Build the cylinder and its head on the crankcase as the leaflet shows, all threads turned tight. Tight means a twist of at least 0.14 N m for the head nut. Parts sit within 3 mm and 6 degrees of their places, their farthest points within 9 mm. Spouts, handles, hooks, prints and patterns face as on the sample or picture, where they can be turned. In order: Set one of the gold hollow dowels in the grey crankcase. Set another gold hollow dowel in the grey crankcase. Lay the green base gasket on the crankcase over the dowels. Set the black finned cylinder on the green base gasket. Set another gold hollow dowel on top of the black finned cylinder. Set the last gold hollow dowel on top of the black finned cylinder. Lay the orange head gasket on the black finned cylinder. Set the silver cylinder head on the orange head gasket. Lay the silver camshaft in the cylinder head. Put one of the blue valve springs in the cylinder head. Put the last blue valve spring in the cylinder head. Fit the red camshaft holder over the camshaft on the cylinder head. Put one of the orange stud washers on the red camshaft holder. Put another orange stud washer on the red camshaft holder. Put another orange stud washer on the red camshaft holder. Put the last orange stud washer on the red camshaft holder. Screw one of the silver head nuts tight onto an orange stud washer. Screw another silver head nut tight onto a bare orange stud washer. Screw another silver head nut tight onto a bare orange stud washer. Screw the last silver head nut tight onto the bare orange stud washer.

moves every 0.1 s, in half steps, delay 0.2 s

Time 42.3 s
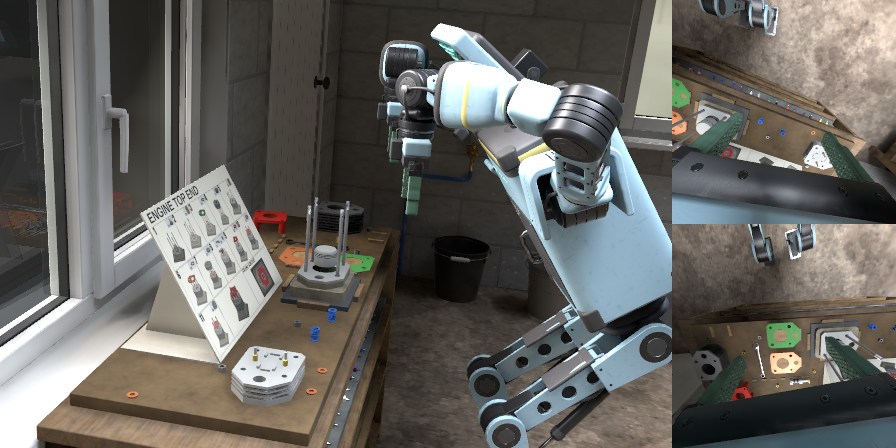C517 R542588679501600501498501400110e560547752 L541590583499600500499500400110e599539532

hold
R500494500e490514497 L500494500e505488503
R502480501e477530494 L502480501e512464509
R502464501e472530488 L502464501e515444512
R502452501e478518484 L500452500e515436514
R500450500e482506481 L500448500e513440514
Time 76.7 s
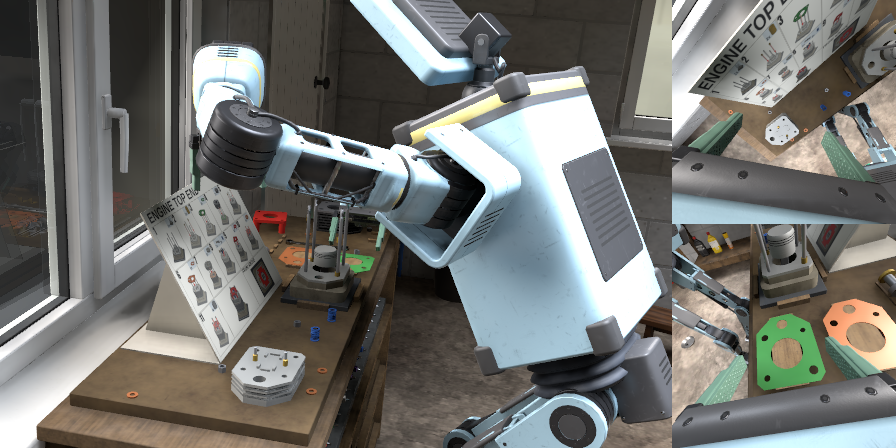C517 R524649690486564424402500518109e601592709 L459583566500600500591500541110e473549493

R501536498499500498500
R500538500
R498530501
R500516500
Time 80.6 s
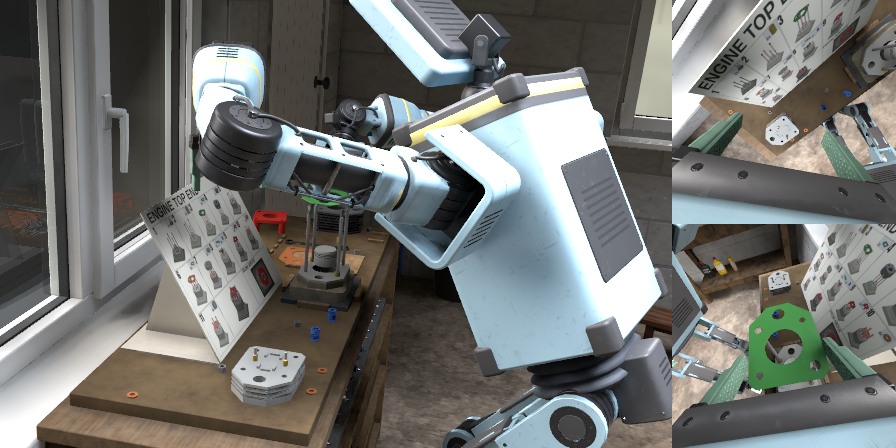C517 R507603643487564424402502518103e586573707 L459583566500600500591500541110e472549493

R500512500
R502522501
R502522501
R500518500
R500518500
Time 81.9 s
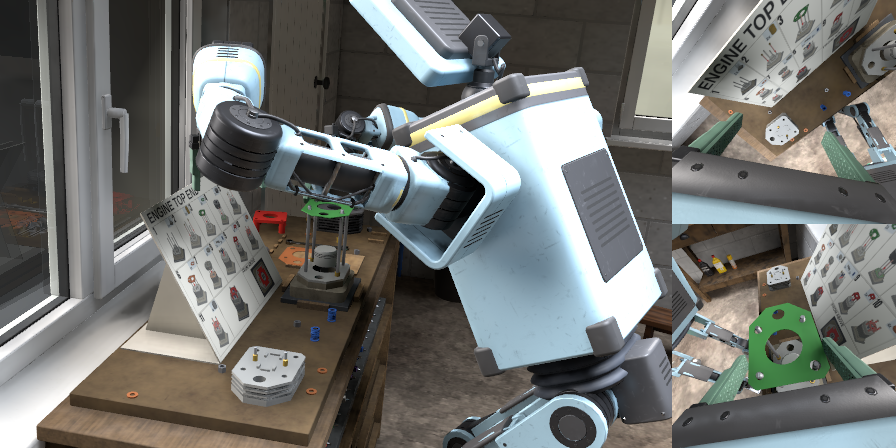C517 R507610643487564424402501518103e587577707 L459583566500600500591500541110e472549493

R500564500
R500568500e500528494
R500570500e498524493
R500568500
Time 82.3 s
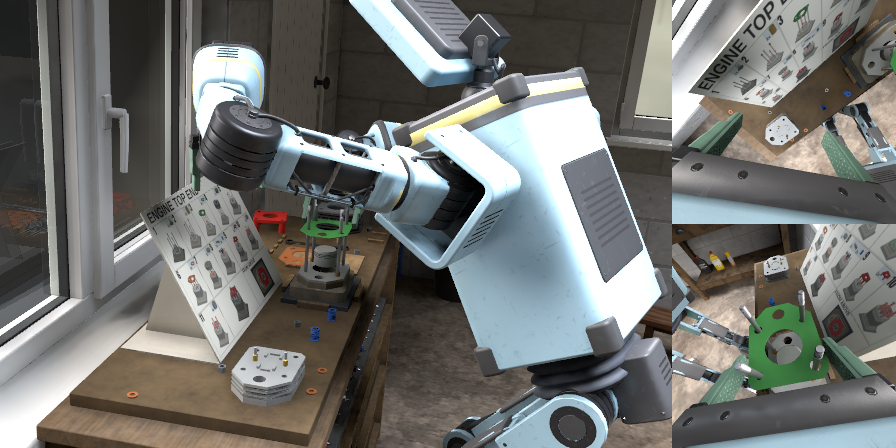C517 R507623643487563424402502518103e587583707 L459583566500600500591500541110e472549493

R500568500
R500556500
R499544502
R500524500502500501500
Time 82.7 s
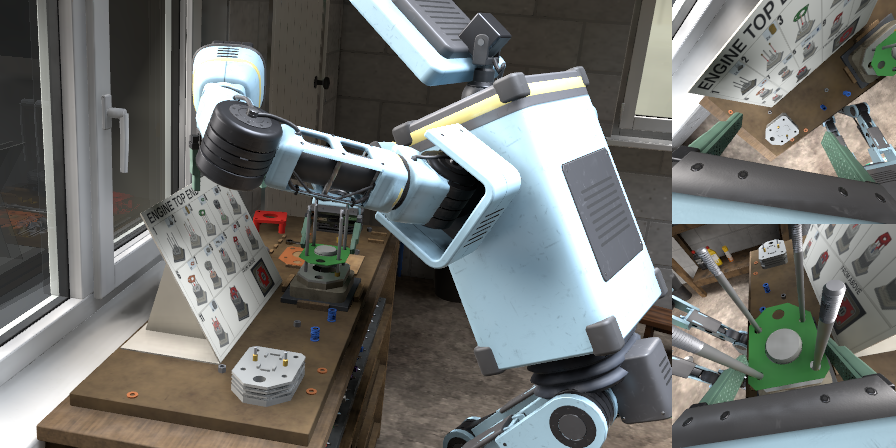C517 R507637643487563424402502518103e587589705 L459583566500600500591500541110e472549493

hold
hold
hold
R500504500
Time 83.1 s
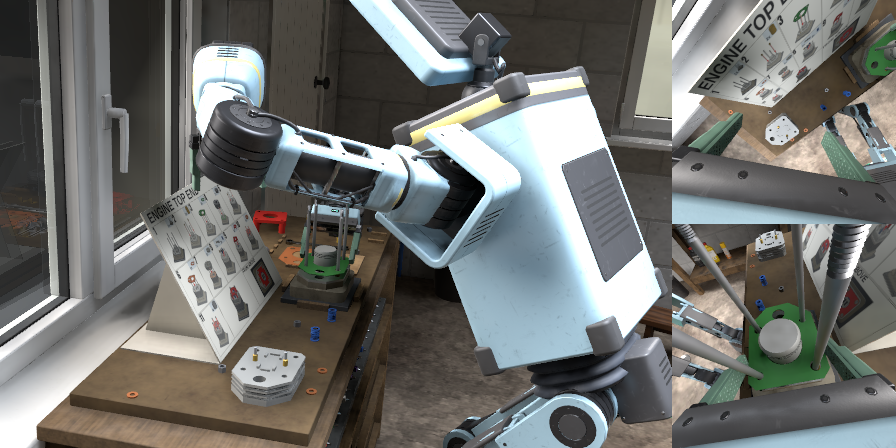C517 R507642643487564424402501518103e586592704 L459583566500600500591500541110e473549493

R500510500
R500514500
R500512500
R500506500
hold
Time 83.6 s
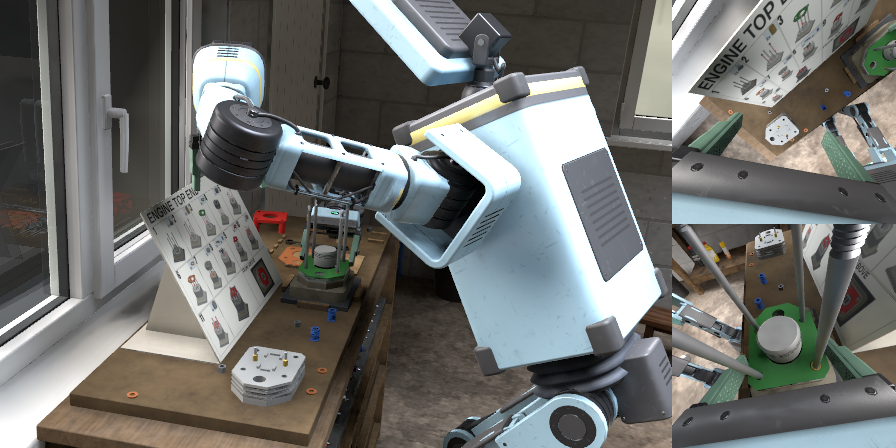C517 R507644643487564424402501518103e586593703 L459583566500600500591500541110e473549493

R500502500
hold
R500502500501502498510
hold
R500502500500500500500
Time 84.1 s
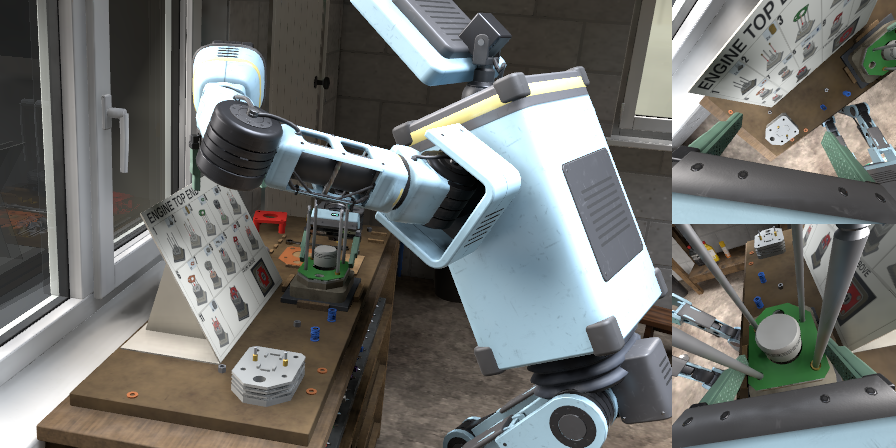C517 R507644643487564424402501518103e586593703 L459583566500600500591500541110e473549493

hold
R500496500
R501476504
R501458513
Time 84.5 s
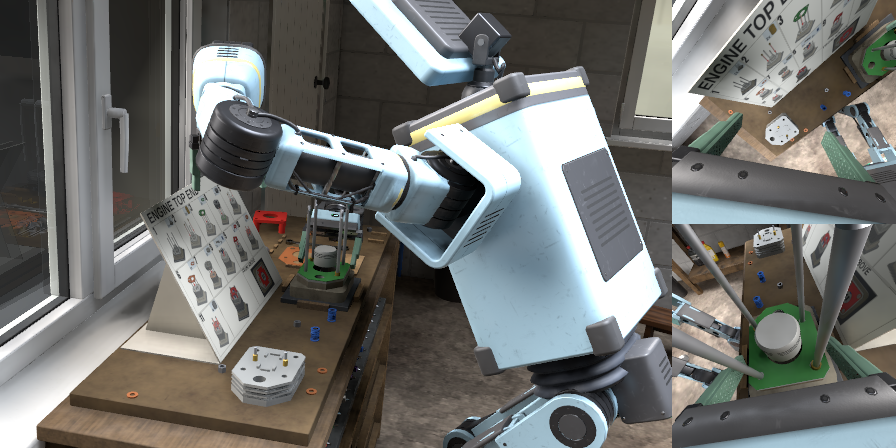C517 R507645643487564424402501518110e587593703 L459583566500600500591500541110e472549493

R505462526
R507478535
R503490526
R502496509
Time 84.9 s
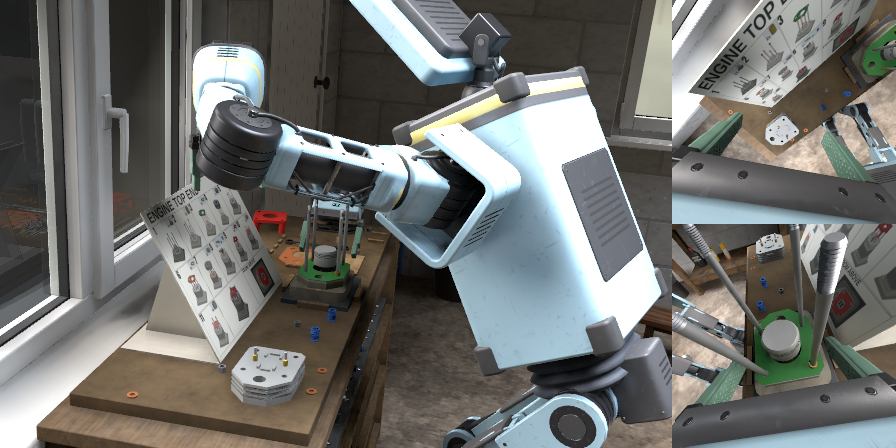C517 R508638646487564424402501518110e588590705 L459583566500600500591500541110e473549493

hold
hold
R503500526
R506500555
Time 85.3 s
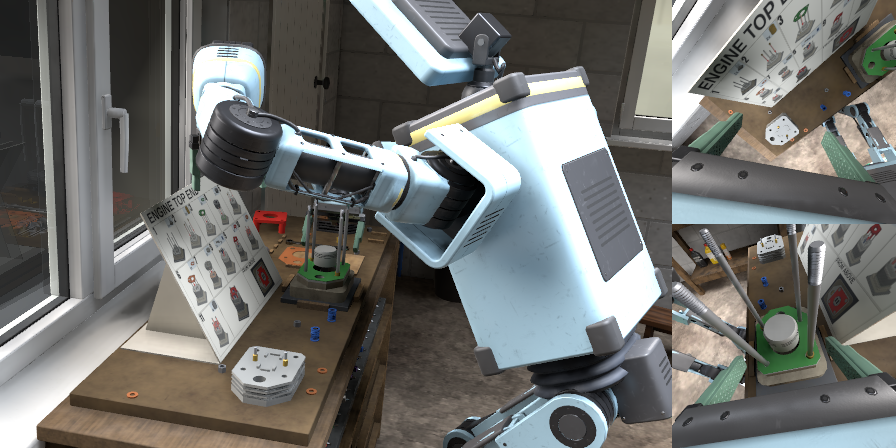C517 R508637649487564424402501518110e589589706 L459583566500600500591500541110e473549493

R509500581500502500500e518490509
R511500596500506500500e522488512
R511500606502516499500
R508502608505524497500
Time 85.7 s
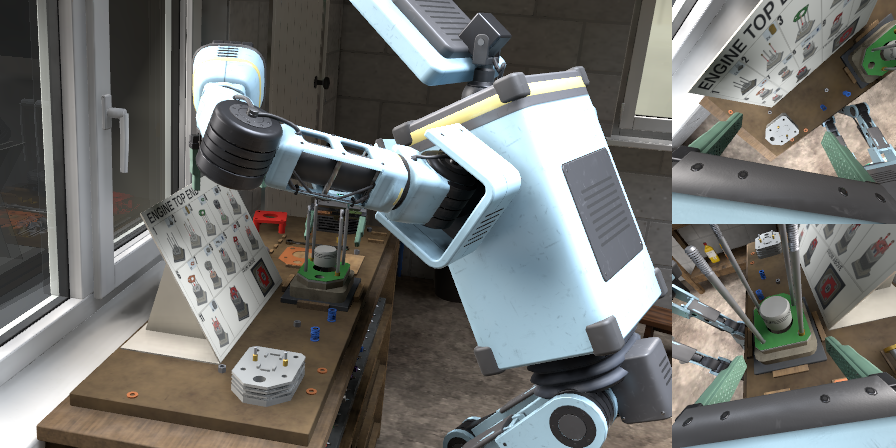C517 R510637662486564425402501519110e592589707 L459583566500600500591500541110e473549493

R506500609509534498500
R507502612509544496500
R507502614510554494500
R504502615512558493500
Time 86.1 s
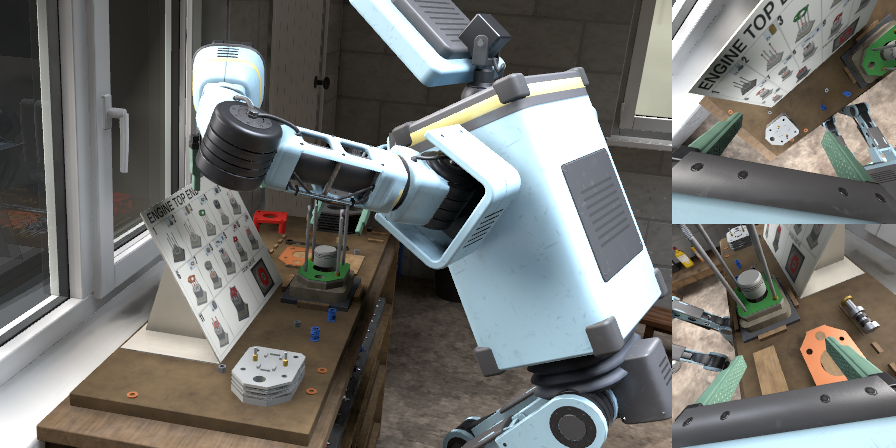C517 R511637686471568432408501540110e600586710 L459583566500600500591500541110e472549493

R506502616513560491500e543474510
R507502614511562490500e533472509
R508502616509562490500
R510502617507562489500
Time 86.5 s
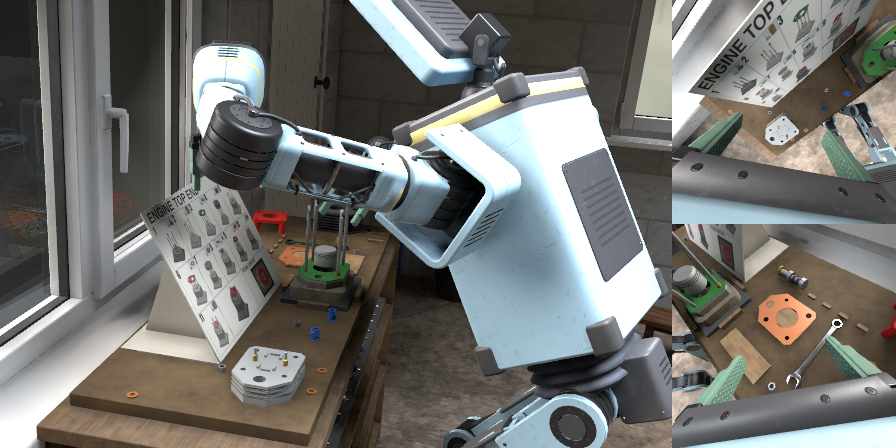C517 R513637711451575456435501576110e610582712 L459583566500600500591500541110e473549493

R512500617505562489500
R515502614506560487500
R513502613504560486500
R513502607502558486500
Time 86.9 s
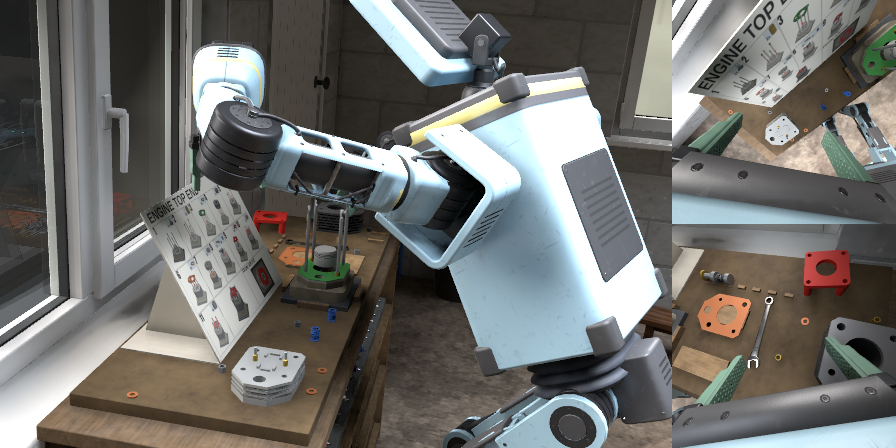C517 R515638737443581485476501597110e614578713 L459583566500600500591500541110e472549493

R511500588501548490500
R509500560500534492500
R506502531499518496500
hold
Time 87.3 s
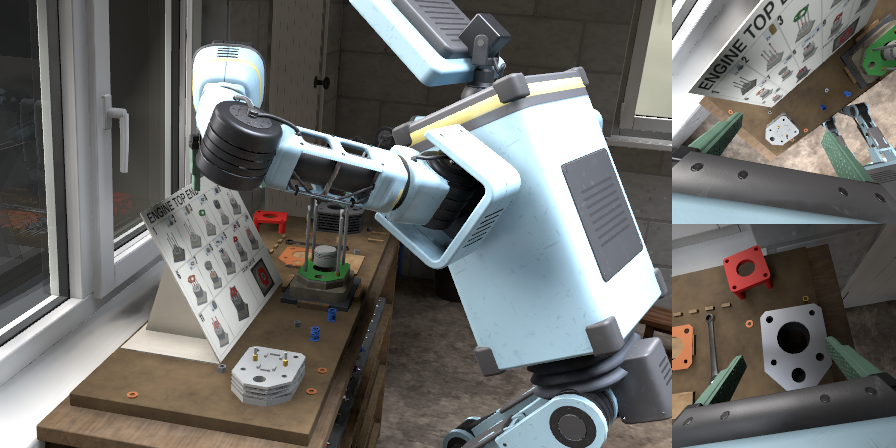C517 R518638758449586507515500599110e609576713 L459583566500600500591500541110e472549493

hold
hold
R498520499
R498538499502498499500
R499542498e490512497
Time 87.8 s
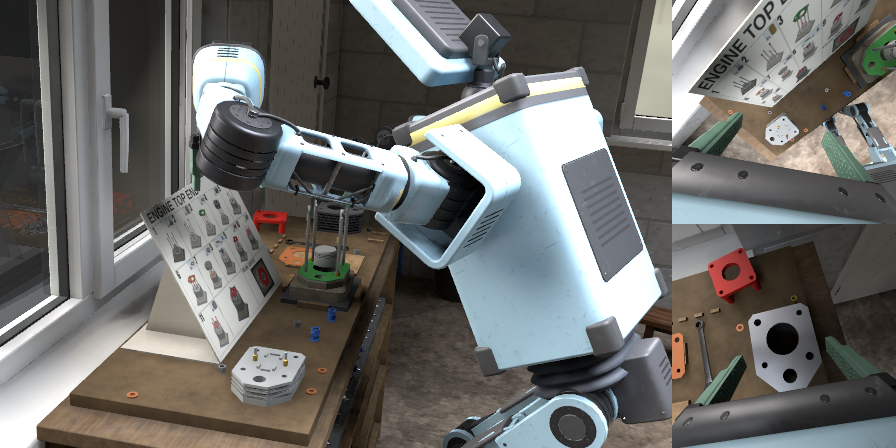C517 R518638760451587509520501598110e607575713 L459583566500600500591500541110e472549493

R499536498500500500500e490510497
R500532500
R502530501
R500516500
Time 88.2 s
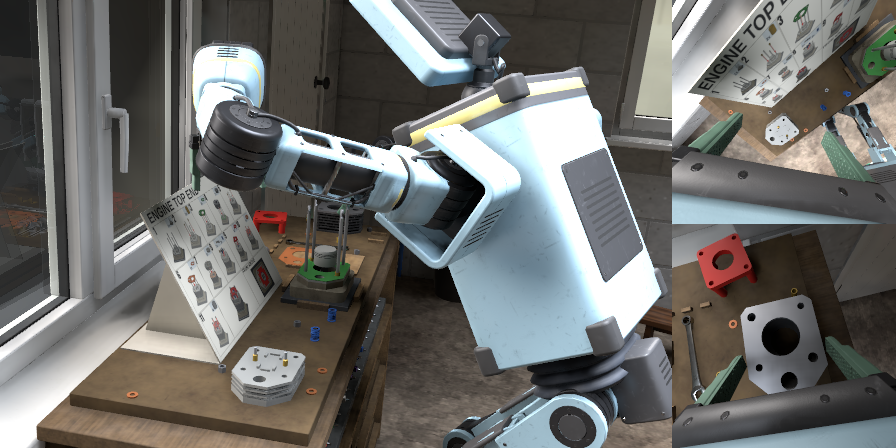C517 R518646760451587510519500598110e605578712 L459583566500600500591500541110e472549493

hold
hold
R500500500500500500460
R500502500500500500460
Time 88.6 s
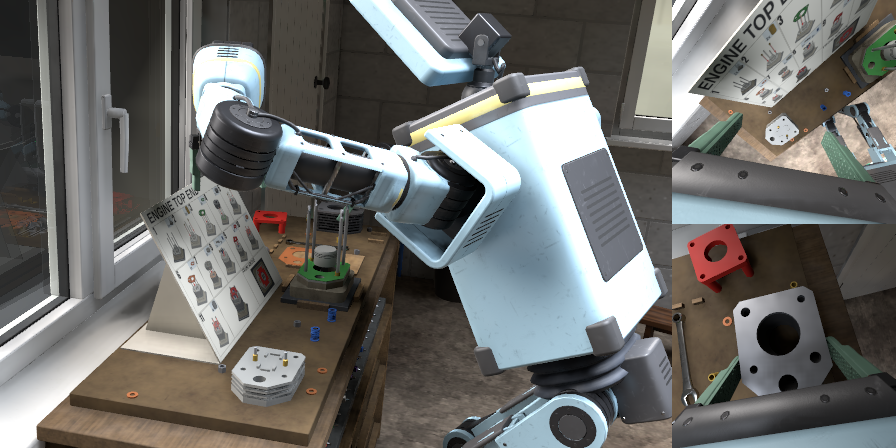C517 R518650760451587510520500598110e604580712 L459583566500600500591500541110e472549493

R500502500500500500460
R500502500500500500490
R500502500500500500490
R500502500500500500490
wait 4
R499478498
R498454491500504500500
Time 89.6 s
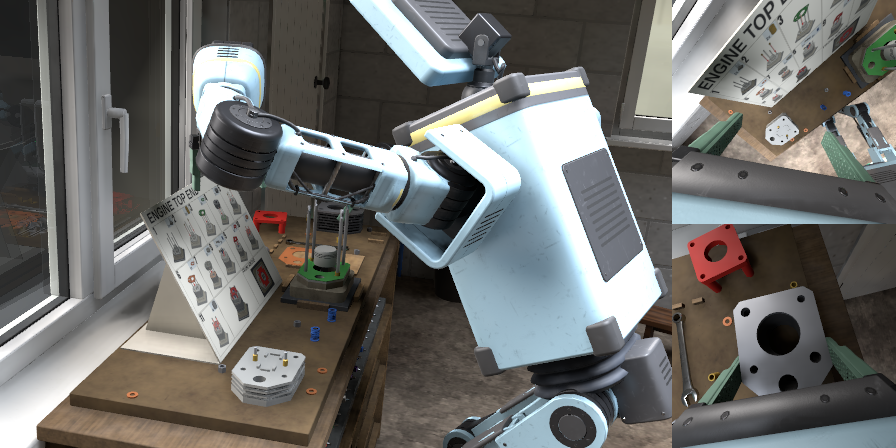C517 R518650760451587510520500598104e604580712 L459583566500600500591500541110e472549493

R489432470501516502500
R485420446503530505500
R486430428500534506500
R484438427500536506500
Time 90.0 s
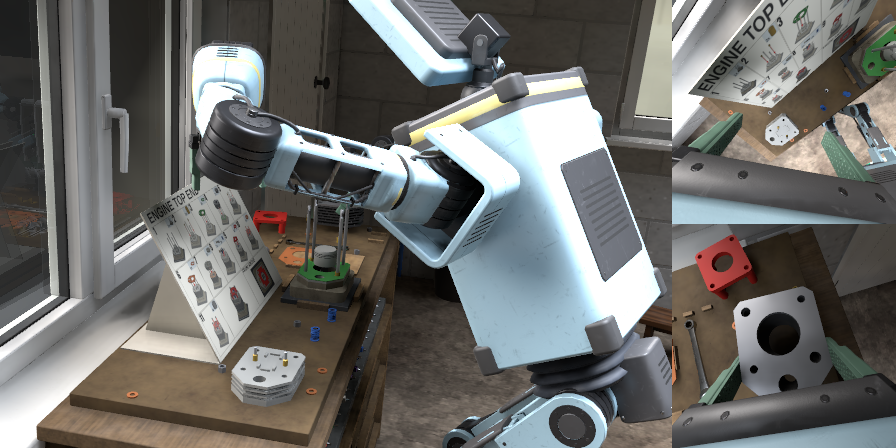C517 R517643756454588514528499596104e607576713 L459583566500600500591500541110e472549493

R485446424499538504500e506482502
R483442417501542504500e490482499
R483438410501544504500
R481434408501544504500
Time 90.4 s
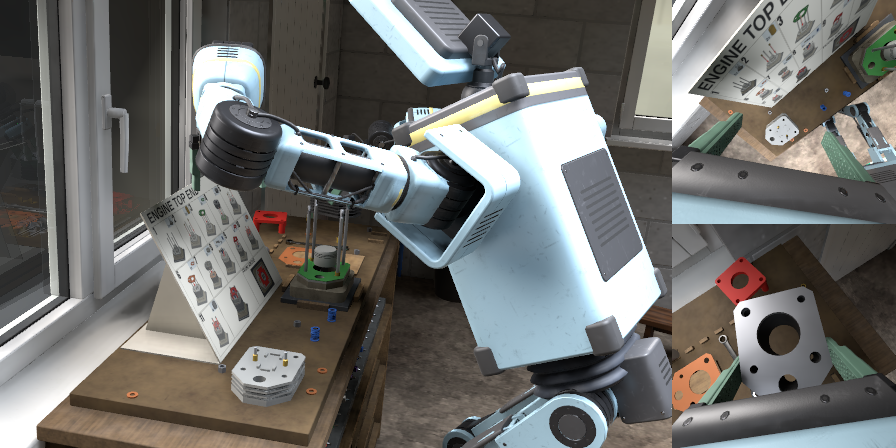C517 R515632740460587528555499583104e611568714 L459583566501600500591500541110e472549493

R483438408501546502500
R483438408501546502500
R483438408501544502500e432466482
R486440407501544502500e426466474
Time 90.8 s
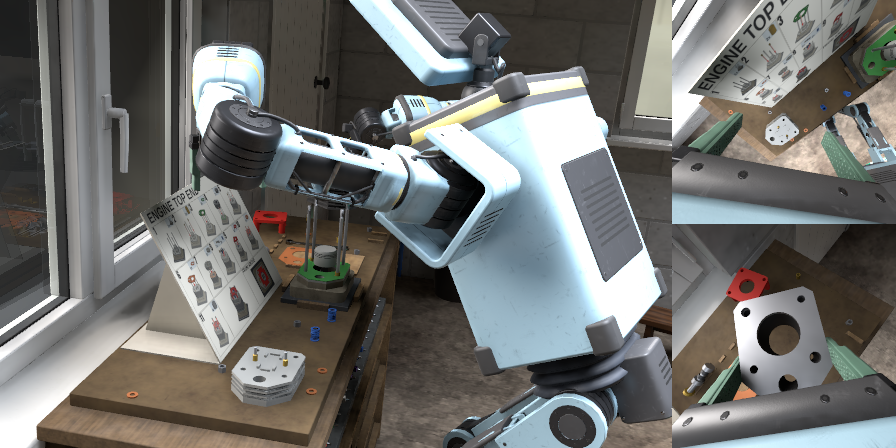C517 R511620720472587541581498559104e603562712 L459583566500600500591500541110e472549493

R486438405503546503500e421458464
R484436405503546503500e420454458
R486442405502544501500e422460452
R486442405502544501500e422452442
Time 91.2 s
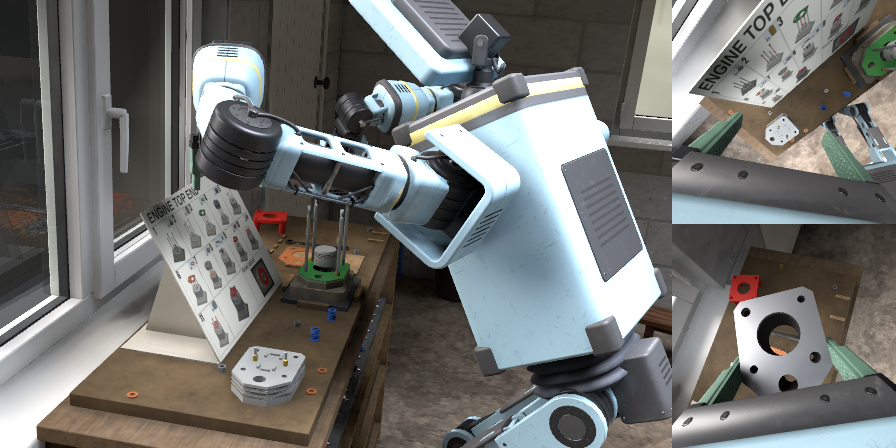C517 R509609700488587548596499527104e587555707 L459583566500600500591500541110e472549493

R487446401502542501500e426434428
R484448398502534501500e435422418
R483458394502528501500e441426412
R483468394502520501500e444450415
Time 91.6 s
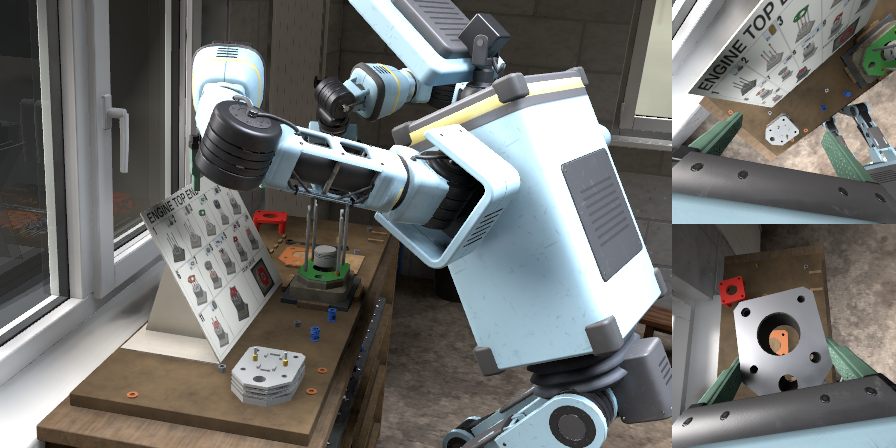C517 R506599680504587550600498495104e570545694 L459583566501600500591500541110e472549493

R481478393502512501500e447476421
R481486395e452482423
R482490406e459476421
R487492426502500499500e470482434
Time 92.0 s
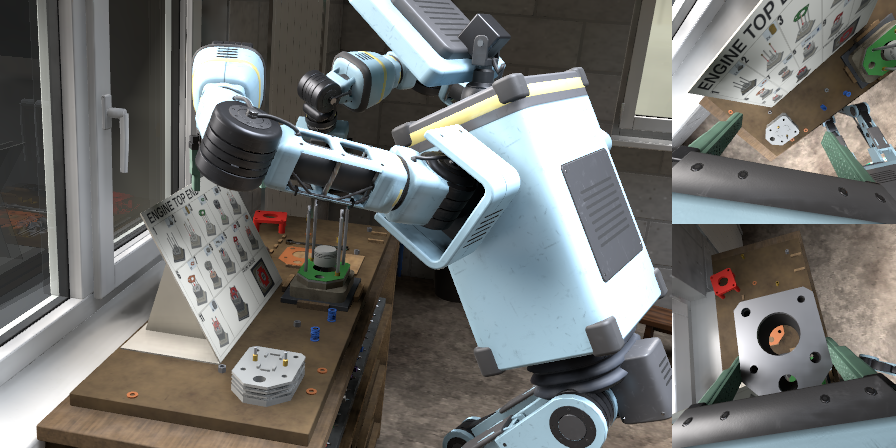C517 R501594657511587549598498482104e558534677 L459583566501600500591500541110e472549493

R494494453e482494460
R499494481e491498481
Re498498493
hold
